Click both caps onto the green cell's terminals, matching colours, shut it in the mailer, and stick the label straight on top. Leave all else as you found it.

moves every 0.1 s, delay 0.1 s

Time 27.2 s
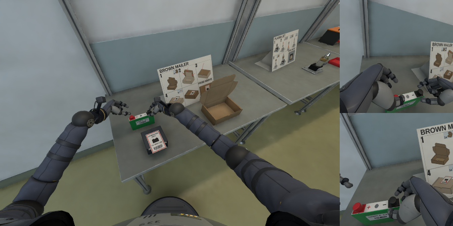C551 R474642370429571499498500600021t516521624i515572625m506543573r490542563l478540558e565614289 L446626360568567529540500408021t515478624i515428625m507457574r490460566l479461560e396617250 E500550

R500485490l501500501
R500491483r500499501
R500501486
R500508493r500499501l500499501
R500511498
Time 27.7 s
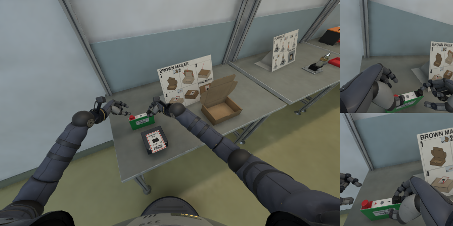C551 R474637365429571499499500600021t516521624i515572625m506543574r490540565l479540559e567616287 L446626360568567529540500408021t515478624i515428625m507457574r490460566l479461560e396617250 E500550

R500510500
R500510500
R500509499i498500500
hold
hold
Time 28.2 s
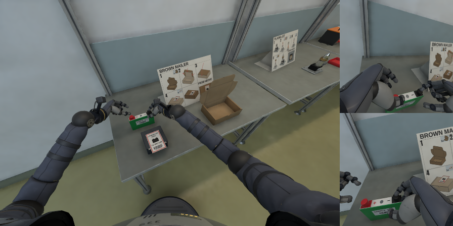C551 R474638365429570501499498600021t516521624i516571625m506543574r490540566l478539560e567617286 L446626360568567530540500408021t515478624i515428625m507457574r490460566l479461560e396617250 E500550

hold
Ri497500500 Lt499504500i500495501m499500504r500500501
Lt499514502i500485502m499498520r500502511l500501504
Ri497501500 Lt500525501i502478501m497478542r498488540l501499526
Lt500528498i504478499m497445544r497454553l497476546
Lt501520497i506482497m499447528r497436539l492441538
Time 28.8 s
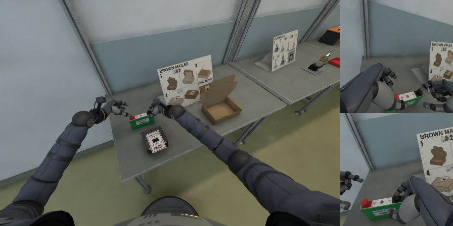C551 R474638365428570501499498600021t516521624i515572625m506543574r490540566l478539560e567617286 L446626360568567530540500408056t515498626i516408627m504446609r489458596l480463578e396617250 E500550

Ri498501501 Lt500510497m501465507r499447514l491441516
Lm501483500r501479500l497464498
Lr500491498l500487495
Ll501493496
hold
